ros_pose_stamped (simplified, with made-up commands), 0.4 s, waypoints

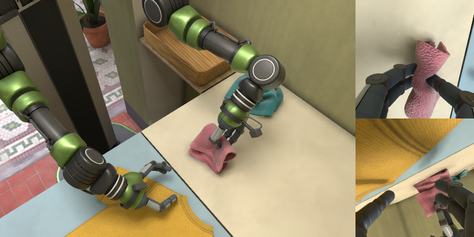R 478 -147 45, 41 74 -53, -73 61 29, 60, tips 0 -39 146, 12 38 147, -12 38 147. L 552 32 89, -4 -9 -99, -38 -92 10, 9, tips 0 22 144, 12 -3 146, -12 -4 147. Base. Camera 683 -412 776, -33 51 -79, 84 54 0
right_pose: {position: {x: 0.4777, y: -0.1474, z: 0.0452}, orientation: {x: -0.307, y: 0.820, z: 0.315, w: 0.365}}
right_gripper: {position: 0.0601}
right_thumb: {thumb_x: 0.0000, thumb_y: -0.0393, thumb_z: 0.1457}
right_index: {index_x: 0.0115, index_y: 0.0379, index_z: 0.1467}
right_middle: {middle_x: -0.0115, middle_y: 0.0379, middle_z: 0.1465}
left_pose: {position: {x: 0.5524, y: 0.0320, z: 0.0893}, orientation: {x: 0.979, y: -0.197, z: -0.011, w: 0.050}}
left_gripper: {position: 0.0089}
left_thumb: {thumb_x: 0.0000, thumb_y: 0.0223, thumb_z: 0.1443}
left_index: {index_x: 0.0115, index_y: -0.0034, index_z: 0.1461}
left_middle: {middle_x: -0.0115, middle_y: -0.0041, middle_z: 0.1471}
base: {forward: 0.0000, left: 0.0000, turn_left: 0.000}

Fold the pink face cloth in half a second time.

right_pose: {position: {x: 0.4781, y: -0.1476, z: 0.0448}, orientation: {x: -0.307, y: 0.821, z: 0.315, w: 0.365}}
right_gripper: {position: 0.0607}
right_thumb: {thumb_x: 0.0000, thumb_y: -0.0396, thumb_z: 0.1457}
right_index: {index_x: 0.0115, index_y: 0.0383, index_z: 0.1468}
right_middle: {middle_x: -0.0115, middle_y: 0.0384, middle_z: 0.1466}
left_pose: {position: {x: 0.5405, y: 0.0067, z: 0.1345}, orientation: {x: 0.974, y: -0.181, z: -0.021, w: 0.136}}
left_gripper: {position: 0.0006}
left_thumb: {thumb_x: 0.0000, thumb_y: 0.0101, thumb_z: 0.1403}
left_index: {index_x: 0.0115, index_y: 0.0054, index_z: 0.1422}
left_middle: {middle_x: -0.0115, middle_y: 0.0066, middle_z: 0.1424}
base: {forward: 0.0000, left: -0.0002, turn_left: 0.000}
